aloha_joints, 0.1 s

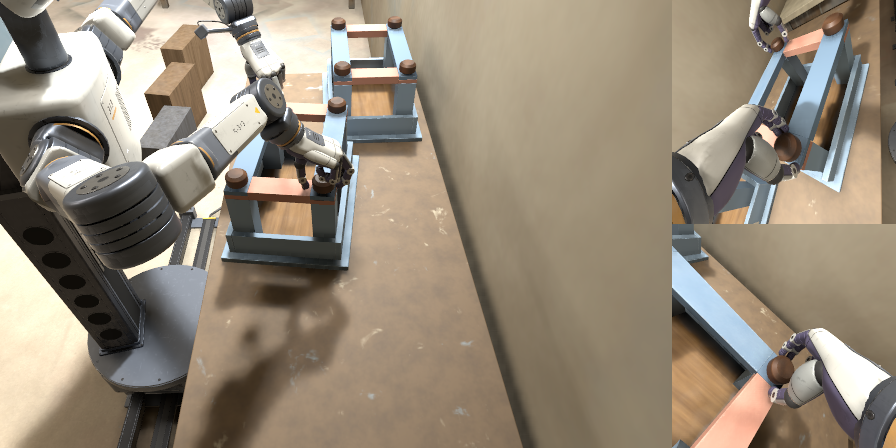R joints 132 55 -123 123 74 -67 75, 514 -226 218, -1 0 -100, 100 -9 0, 52, tips 15 13 124, 24 80 125, 6 80 125, -10 41 64, -21 39 59. L joints 122 54 -111 124 106 -47 4, 443 108 218, 0 0 -100, -46 89 0, 52, tips 15 -13 124, 23 -80 125, 6 -81 125, -10 -41 65, -22 -39 59. Torso joints 550. Camera 380 -898 821, 16 67 -73, 97 -24 -1
[2.122, 0.945, -1.940, 2.156, 1.842, -0.827, 0.064, 0.55, 0.015, -0.013, 0.124, 0.023, -0.080, 0.125, 0.006, -0.081, 0.125, -0.010, -0.041, 0.065, -0.022, -0.039, 0.059, 2.297, 0.963, -2.153, 2.150, 1.299, -1.171, 1.307, 0.54, 0.015, 0.013, 0.124, 0.024, 0.080, 0.125, 0.006, 0.080, 0.125, -0.010, 0.041, 0.064, -0.021, 0.039, 0.059, 0.550]

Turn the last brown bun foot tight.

[2.229, 0.907, -2.020, 2.261, 1.541, -0.850, 0.669, 0.55, 0.016, -0.013, 0.124, 0.024, -0.081, 0.125, 0.006, -0.081, 0.125, -0.010, -0.040, 0.066, -0.021, -0.039, 0.059, 2.290, 1.062, -2.155, 2.112, 1.426, -0.978, 0.838, 0.54, 0.015, 0.013, 0.124, 0.023, 0.080, 0.125, 0.006, 0.081, 0.125, -0.010, 0.041, 0.065, -0.021, 0.039, 0.059, 0.550]
